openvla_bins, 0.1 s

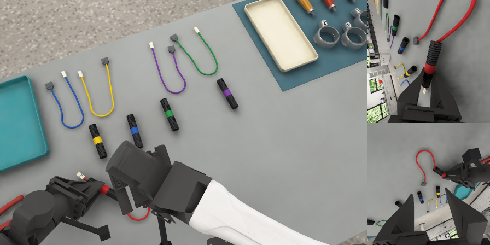R -91 158 615, -41 7 91, -86 31 -41, 75. L -219 171 722, 32 -43 84, -31 79 53, 20. Camera 760, 1 -33 -94

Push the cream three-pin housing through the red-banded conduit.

128 128 128 128 128 128 254 128 129 129 124 126 129 54
